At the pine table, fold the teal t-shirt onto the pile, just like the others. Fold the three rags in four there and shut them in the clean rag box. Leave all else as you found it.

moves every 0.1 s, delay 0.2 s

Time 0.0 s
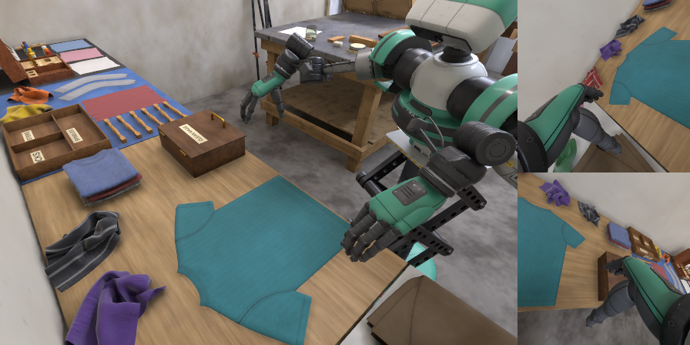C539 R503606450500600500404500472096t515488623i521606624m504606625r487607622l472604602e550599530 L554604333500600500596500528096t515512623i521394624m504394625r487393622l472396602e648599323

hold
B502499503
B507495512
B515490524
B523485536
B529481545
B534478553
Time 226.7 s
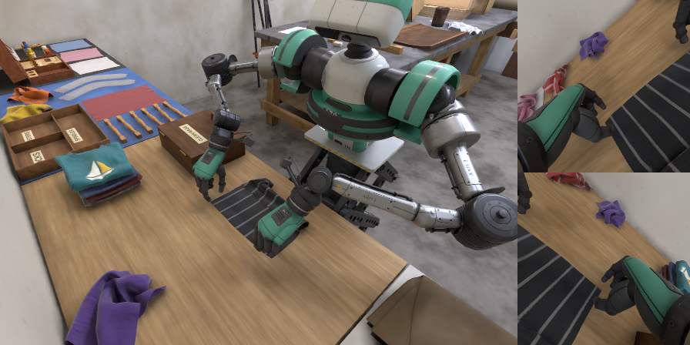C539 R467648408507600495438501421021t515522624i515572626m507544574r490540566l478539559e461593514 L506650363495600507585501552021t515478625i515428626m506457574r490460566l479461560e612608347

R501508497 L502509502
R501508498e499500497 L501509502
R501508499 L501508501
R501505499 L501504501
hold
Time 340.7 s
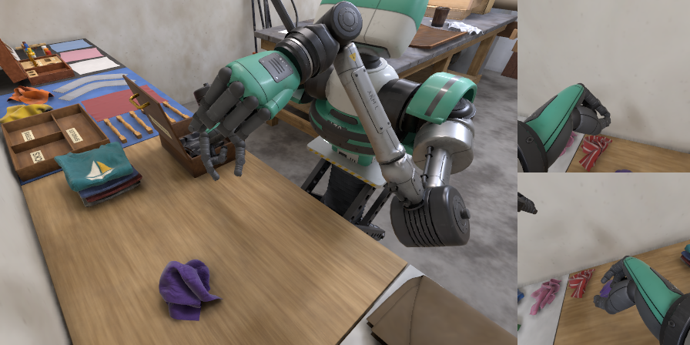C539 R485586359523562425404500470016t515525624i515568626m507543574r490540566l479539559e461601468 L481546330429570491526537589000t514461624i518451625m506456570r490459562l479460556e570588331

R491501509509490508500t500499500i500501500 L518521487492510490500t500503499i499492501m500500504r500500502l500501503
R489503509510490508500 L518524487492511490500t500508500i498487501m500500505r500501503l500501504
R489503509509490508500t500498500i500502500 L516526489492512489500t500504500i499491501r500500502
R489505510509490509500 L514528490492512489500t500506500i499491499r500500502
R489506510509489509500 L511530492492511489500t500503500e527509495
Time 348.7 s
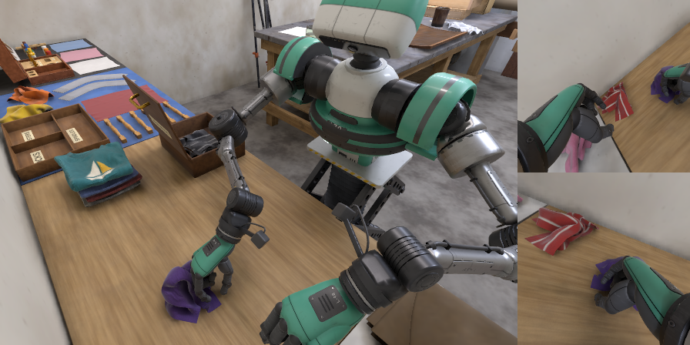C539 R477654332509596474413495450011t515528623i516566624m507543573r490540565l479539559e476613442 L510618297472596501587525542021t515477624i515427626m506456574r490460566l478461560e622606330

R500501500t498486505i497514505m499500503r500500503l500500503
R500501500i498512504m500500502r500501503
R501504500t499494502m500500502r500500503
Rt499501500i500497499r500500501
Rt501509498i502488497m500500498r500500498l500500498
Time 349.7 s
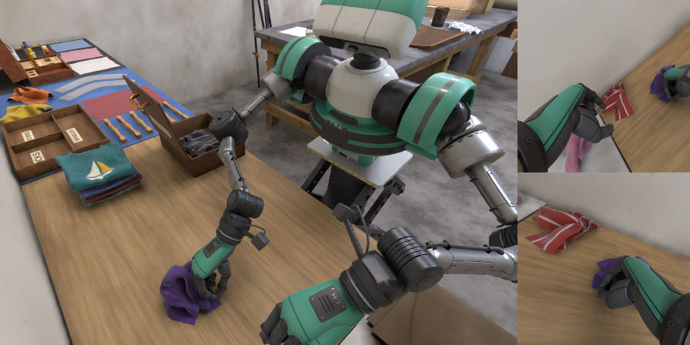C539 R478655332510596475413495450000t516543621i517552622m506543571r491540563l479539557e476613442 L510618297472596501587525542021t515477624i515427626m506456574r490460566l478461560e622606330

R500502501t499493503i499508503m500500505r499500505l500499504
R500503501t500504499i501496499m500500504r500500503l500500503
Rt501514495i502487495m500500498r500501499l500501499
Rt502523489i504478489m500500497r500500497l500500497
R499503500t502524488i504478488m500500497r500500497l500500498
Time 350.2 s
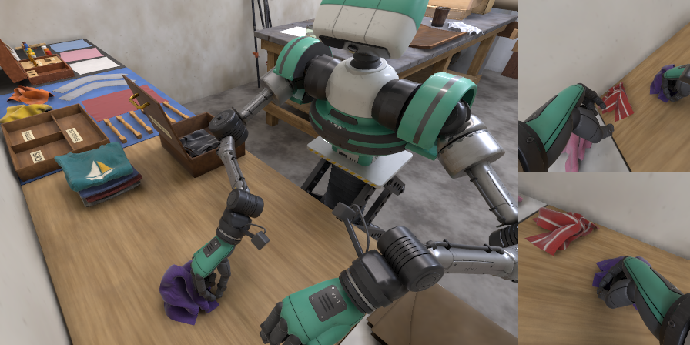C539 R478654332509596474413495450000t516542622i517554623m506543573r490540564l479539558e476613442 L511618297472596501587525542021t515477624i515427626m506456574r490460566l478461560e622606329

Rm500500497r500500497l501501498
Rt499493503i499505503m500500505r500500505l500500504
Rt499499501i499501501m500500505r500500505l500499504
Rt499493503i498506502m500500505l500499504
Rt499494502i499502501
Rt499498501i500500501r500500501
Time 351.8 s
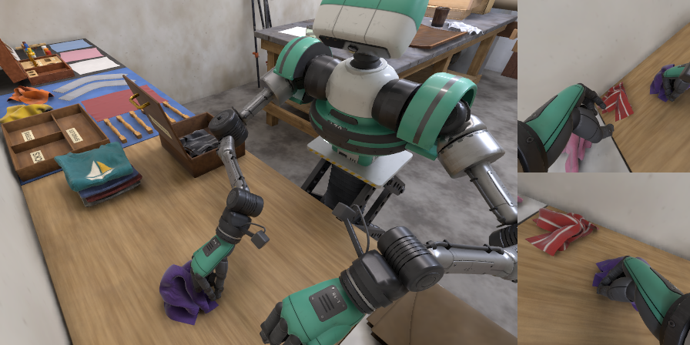C539 R478654332509596474413495450000t516544625i517553626m506543574r490540566l478539559e476613442 L511618297472596501587525542021t515477624i515427626m506456574r490460566l478461560e622606330

Rm500500497r500500497l501501497
R499503501i511454466m500500497r500500497
Rm500500497r500500497l500500498
Rm500500497r500500497l500500498
Rm500500497l500500498
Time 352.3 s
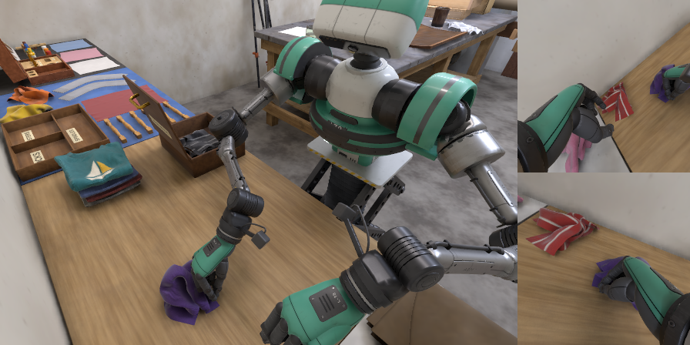C539 R478654332509596474413495450000t511548623i517554626m506544569r490540561l479540555e476613442 L511618297472596501587525542021t515477624i515427626m506456574r490460566l478461560e622606329

Rm500500497r500501498l500501498
R499501501501499500500m500500497
R499497501502498500500m500500497r499501499l500501499
R499492500503496500500m500500497r499501499l500501499
R499484500504493500500i511452466m500500497l500501499
R499480500505491500500r500501499
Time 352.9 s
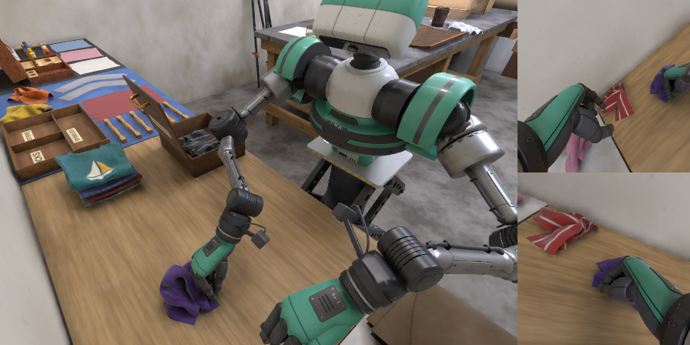C539 R478654332510596475414496449000t511549623i517554626m506545566r490541557l478541552e476612442 L510618297472596501587525542021t515477624i515427626m506456574r490460566l478461560e622606329

R499478500505491500500r500501499
R499480500505491500500t507521490i505471486r500502499
R500484500504493500500t504494501i500496499m500498502r500500503l501499503
R500490500502495500500t506519490i505472487m500498503
R500495499t505524488i505470486m500499501r500499502l500499501
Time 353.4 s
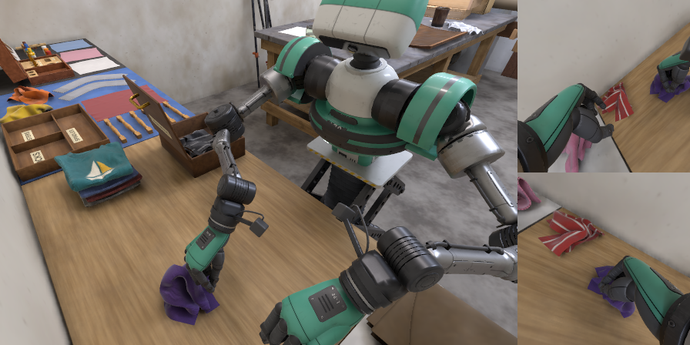C539 R477644332512598485423500437000t511548623i517554626m506546564r490542556l478542551e474607441 L510618297472596501587525542021t515477624i515427626m506456574r490460566l478461560e622606329

Rt504524488i505473487m500500497r500501497l500501498
Rt504516492i504481492m500500497r500501497l500501498
Rt504510495i503488495m500500497l500501498
Rt504507497i503492497m500501497r500501498l500501498
Rt502501498i501498499r500501498
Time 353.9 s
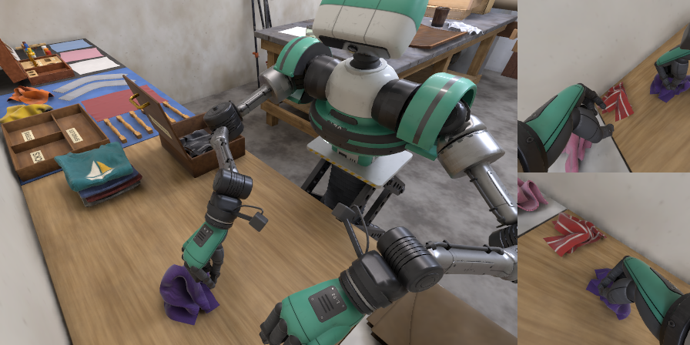C539 R477642332512598488425501433000t511544624i517551626m506544564r490543557l478542552e474605440 L510618297472596501587525542021t515477624i515427626m506456574r490460566l478461560e622606330

Rt501501499m500501500r499500500l501500500
R500501501i499497499m500500503r500499502l501499502
Rm500499505r500499504l501498503
Rl501499503
R500499500m500499503r500499503l500499502
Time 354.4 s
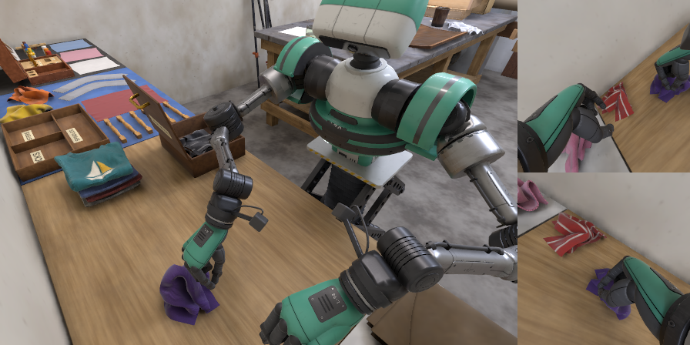C539 R477642332512598487425501433000t513542623i518552626m506545562r490543556l478542551e474605440 L510618297472596501587525542021t515477624i515427626m506456574r490460566l478461560e622606329

Rt501503499m500500502
R500498500501498501500l500500501
R501497499501494502500i501497499
R501496498501489502500t501501499i500499500m500500502r500500501l501500501
R501496498501486502500t501497500i500502501m500500504r500499503l500500502e496493502
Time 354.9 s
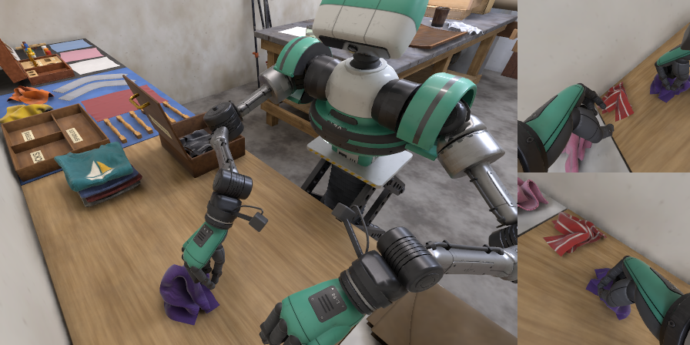C539 R477642332512599488426501433000t513542623i518552626m506544567r490541560l478540554e474605440 L510618297472596501587525542021t515477624i515427626m506456574r490460566l478461560e622606329

R501496498502484503500t501491500i499508500m500500506r500498504l500500503
R501495499502483503500t500494500i499505500
R501496499502483503500t500493501i498508500r500500502l500500502
R501496498501484503500i498505500r500500502
R501497497501484503500t501496501i499505500r500501502
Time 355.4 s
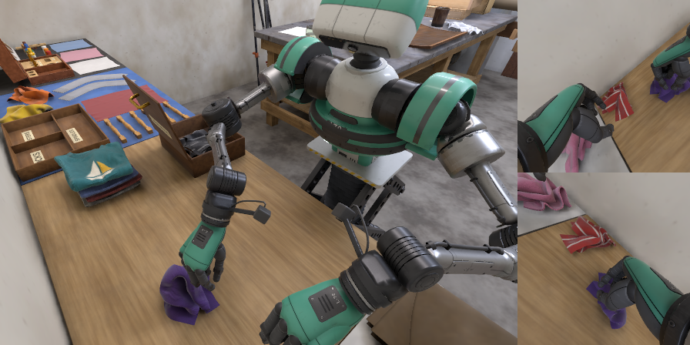C539 R478640331509599494446499416000t514535623i518557626m506544573r490539564l478540557e472602441 L510618297472596501587525542021t515477624i515427626m506456574r490460566l478461560e622606330

R501498498501484503500t501498500i499502499l501499501
R501498498501483502500t501497500i499503499l501499501
R500498498502483502500t500498500i499502500
R500498498502484503500t500497500i499503500
R501499498501484503500i499503500
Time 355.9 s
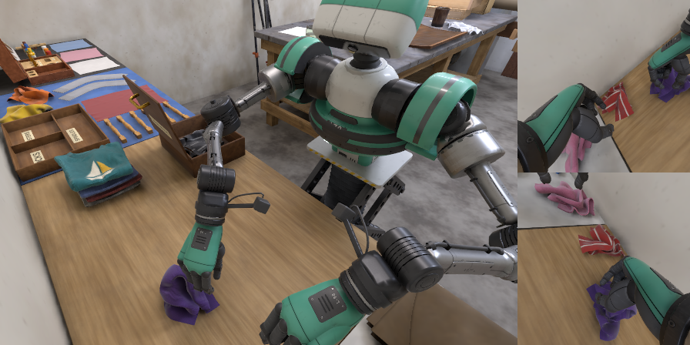C539 R478639330504600498473499404008t515530624i516563625m506544574r490540566l479540559e472601440 L510618297472596501587525542021t515477624i515427626m506456574r490460566l478461560e622606330

R501500499500484504500
R501500499499484504500i500502500
R501501499499483504500
R500502499498483504500t500499500i500502500e499498499
R500502499498484504500
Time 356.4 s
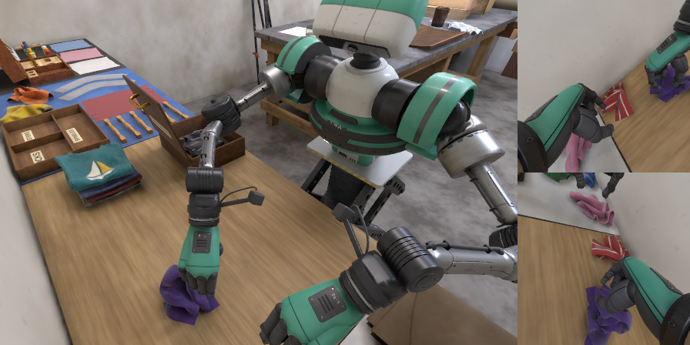C539 R478638329497600499503499400013t515527624i515567625m506544574r490540566l479539559e472600439 L510618297472596501587525542021t515477624i515427626m506456574r490460566l478461560e622606330

R499502499498484504500t501498500
R500503498498484504500
R500504498498484504500i500501500
R500505499498484504500
R499505499499484504500t500499500i500502500
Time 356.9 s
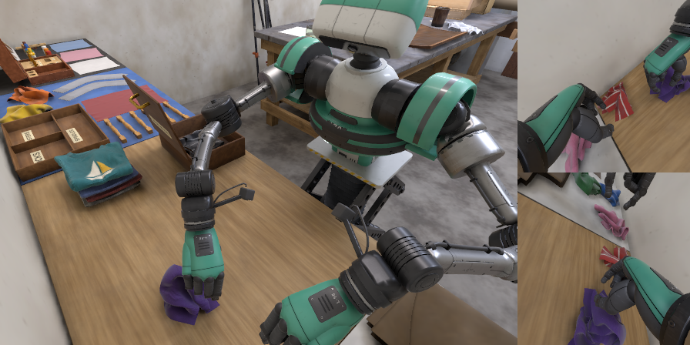C539 R477640328490599494532497405016t515526624i515569625m506544574r490540566l479539559e473600438 L510618297472596501587525542021t515477624i515427626m506456574r490460566l478461560e622606330

R499506499499484504500
R499506499498483504500t500498500
R499507499498483504500
R498507498498484504500i500501500
R498506499498487504500
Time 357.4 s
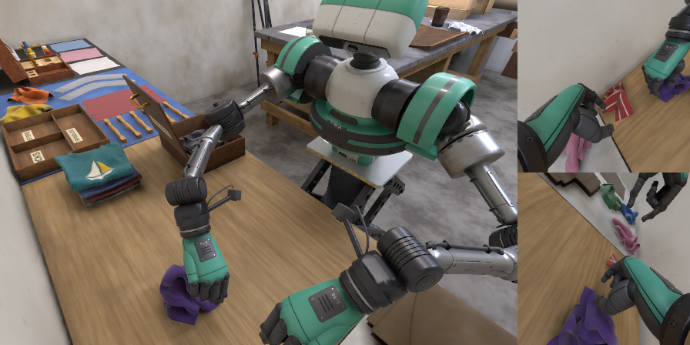C539 R477643327485598487559498419018t515525624i515570625m506544574r490540566l479539559e475601435 L510618297472596501587525542021t515477624i515427626m506456574r490460566l478461560e622606330

R499504499499490503500
R500502500499494502500
hold
hold
hold
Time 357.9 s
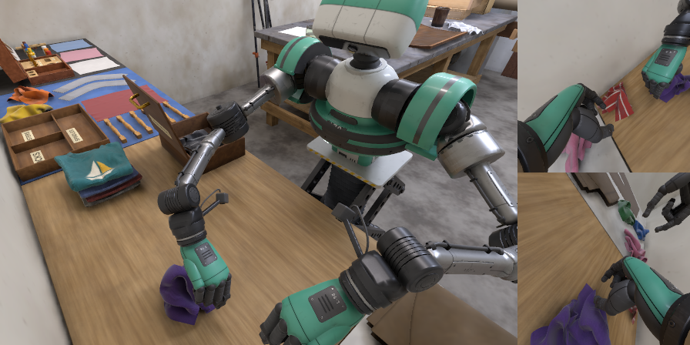C539 R476646326483597481575500434019t515524624i515571625m506544574r490540566l479539559e478601432 L510618297472596501587525542021t515477624i515427626m506456574r490460566l478461560e622606330

R499502500501501500500
R499505501
R499508502500502500500
R499510503500503500500
R499511503500503500500
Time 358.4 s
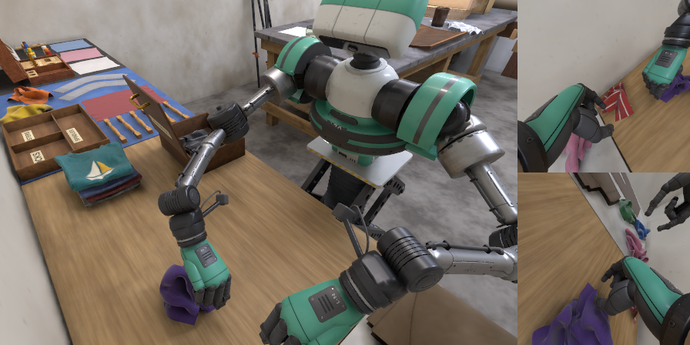C539 R476647327482597481574501433019t515524624i515571625m506544574r490540566l479539559e478601432 L510618297472596501587525542021t515477624i515427626m506456574r490460566l478461560e622606330

R498511503500503499500
R498509502500503500500
R499506501500502500500t500500501
R501503501500501500500
Ri500499500
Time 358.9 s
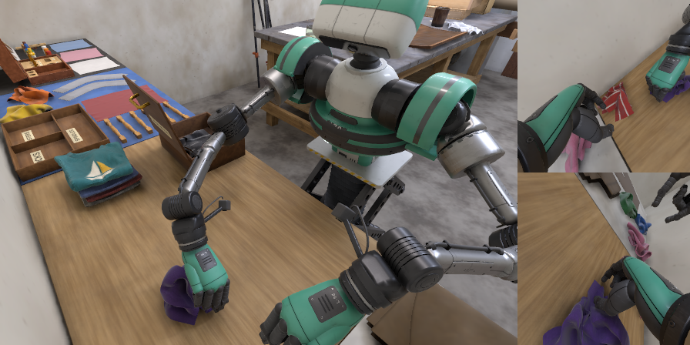C539 R475653328481597482571500429019t515523624i515571625m506544574r490540566l479539559e477604434 L510618297472596501587525542021t515477624i515427626m506456574r490460566l478461560e622606330

hold
R500500500
hold
R500501500
R500502500
R499503500
R499503500
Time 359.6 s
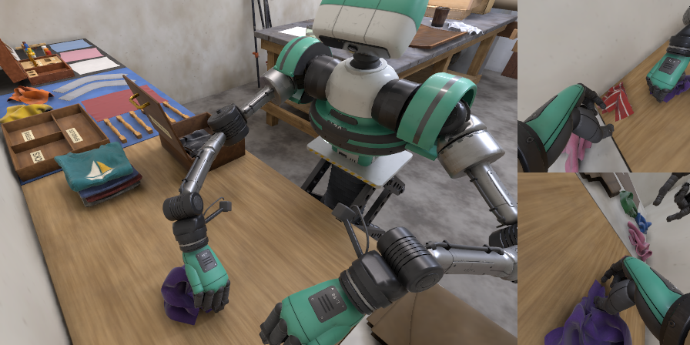C539 R475653328482597482570500429019t515524625i515571625m506544574r490540566l479539559e478605435 L510618297472596501587525542021t515477624i515427626m506456574r490460566l478461560e622606330

Rt501499500 L500500500
R499503500t501499499
hold
R499503500
R500503500
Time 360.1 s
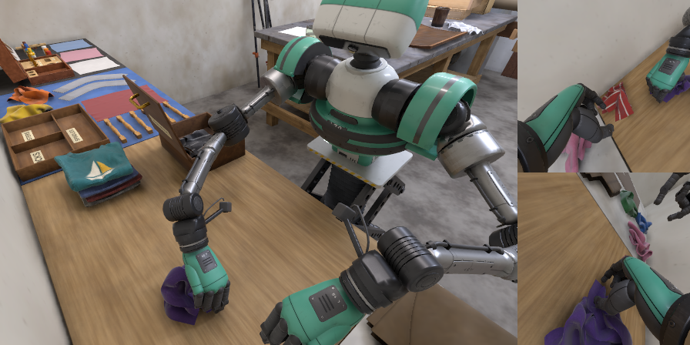C539 R475654328481597482570501429019t515524624i515571625m506544574r490540566l479539559e478605434 L511618297472596501587525542021t515477624i515427626m506456574r490460566l478461560e622606330

R500503500t501499501
hold
R499503500
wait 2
Ri500499499
Rt501507499i501493498m500500499r500500499
Rt500501500i499499500m500499500
Rt501505499i500497500
Rt502515497i502488497m500500498r500500497l500500498
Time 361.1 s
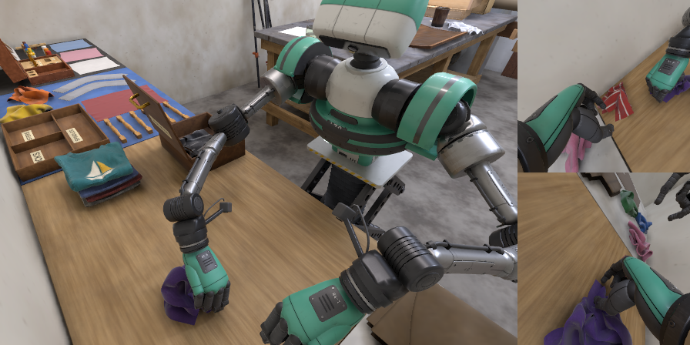C539 R475654328481597482570501429016t515525624i516567624m506544573r490540566l479539559e478605434 L511618297472596501587525542021t515477624i515427626m506456574r490460566l478461560e622606330

Rt501502500i500499500m500501500r499500500l500499500
Rt501508498i500493498m500500499r500500499l500500499
R500503500t500496502i498505502m500500502r500500502l500500501
Rt501505499i500496499m500500499r500500499l500500499
Rt502513497i502488497m500500497r500500497l500500498
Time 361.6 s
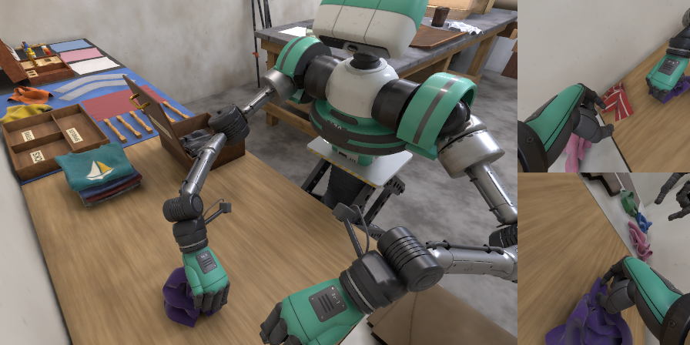C539 R475654328481597482570501429005t514532622i516560623m506544573r490540565l479539558e478605434 L511618297472596501587525542021t515477624i515427626m506456574r490460566l478461560e622606330

Rt503519494i503481493l501501497
R499503500i502487495m500500497r500500497
R500502500t501505499i500496499m500500497r500500497l501501498
R500502500t501501501i500500501m500500497l500500498
R500503500t501499501i500502501m500500497r500500497l500500498
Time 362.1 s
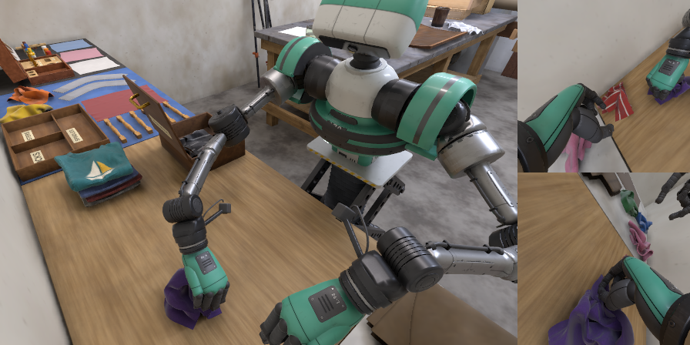C539 R474654328481597482570500429000t515542620i517551621m507544569r490540561l479540556e478605434 L510618297472596501587525542021t515477624i515427626m506456574r490460566l478461560e622606330

Rt501498501i500501501m500500497l500500498
Rt501497502i500502501r500501498l500501498
Rt501496502i499503501r500502500l500501500
R498504500t501495502i499503501m500500501l500500501
R498504500t501494502i499504501m500499503r500500503l501499503
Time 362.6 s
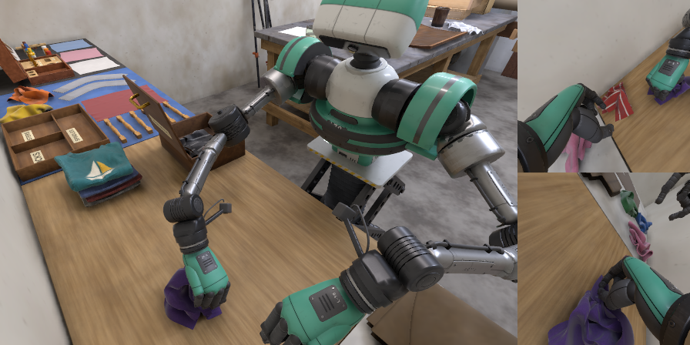C539 R475654328482597482570500429000t514541622i517555624m507544565r490541558l478541552e478605434 L511618297472596501587525542021t515477624i515427626m506456574r490460566l478461560e622606330

Rt500496502m500500509r500499508l501498507
Rt501501500i501497499m500500506r500499505l500499504
Rt502507498i502490497m500501500r499500500l500500499
R499503501t502509497i502488496m500500497
R499503500t503517493i503483492m500500497r500500497
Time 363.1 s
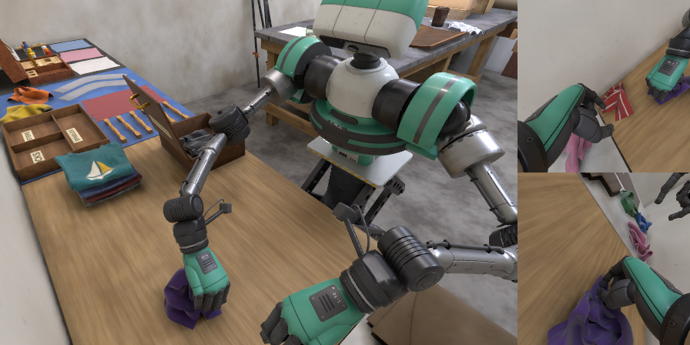C539 R475654328481597482570500429000t515541622i517556624m507543572r490540564l479539558e478605434 L511618297472596501587525542021t515477624i515427626m506456574r490460566l478461560e622606330

Rt504522489i504479488m500500497r500500497l501501498
R500503500t506532481i507470480m500500497l501501498
Rt507533479i508468478m500500497r500501497l500501498
R499503500t508533479i508467478m500500497l500500498
Rt509533479m500500497r500501497l500500498
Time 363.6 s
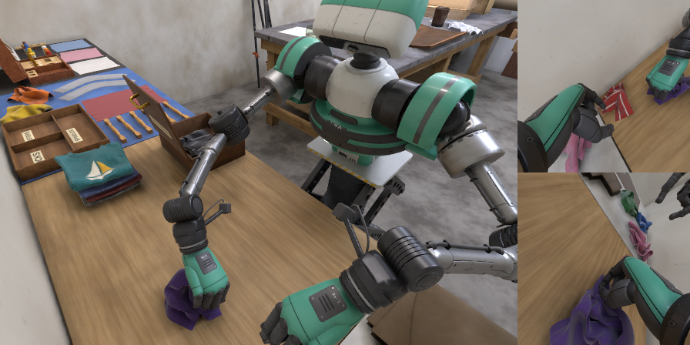C539 R475655328481597482570500429000t513545621i517552623m507544567r490541560l479540554e478605434 L511618297472596501587525542021t515477624i515427626m506456574r490460566l478461560e622606330

Rm500501498l500501498
R499503501i508468478m500501498r500501498
R499502500t511523486i505480486
R499501500t509515493i502492496m500500498r500501499l500501499
Rt508508497i500499500m500500498r500501498
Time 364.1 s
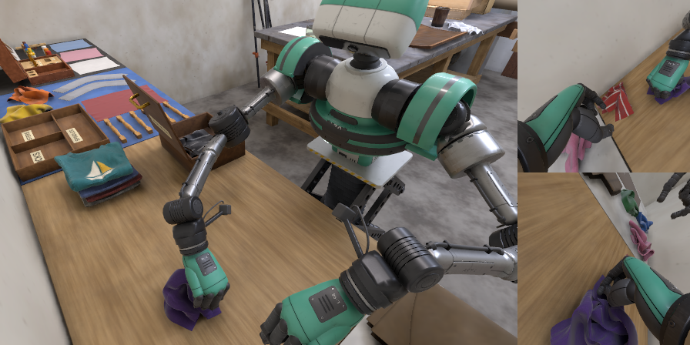C539 R474656328482597482570500429000t509555616i520536615m507545563r490542556l478542551e478606434 L510618297472596501587525542021t515477624i515427626m506456574r490460566l478461560e622606330

Rt507503500i499502502
Rt508507497i501497499r499501500
Rt508512494i501492495m500499500
Rt509516491i502488492
R500499500t510521487i504483488l500499501
R500494500t511524484i505481485m500500501
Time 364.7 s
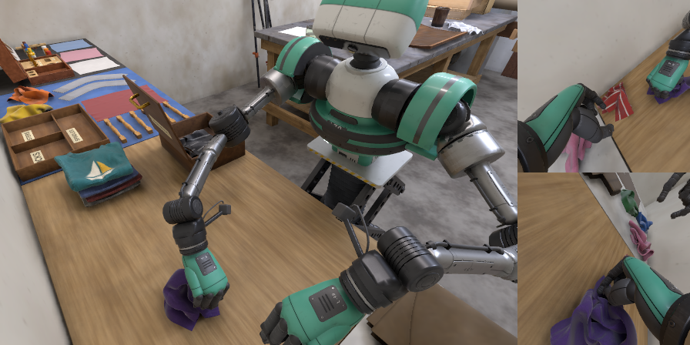C539 R474655328482597482570500429000t509554617i519539618m507546562r490543555l478543550e478606434 L511618297472596501587525542021t515477624i515427626m506456574r490460566l478461560e622606330

R500487501t510521487i503485489
R501481501t509514493i501493496m499500500r500500499l501501499
R501478502t508508497i500499500m500499500
R501477501t506482509i496520511m500497512r501497510l501497508
R500485501t506484508i497517510m500497512r500497511l501497510
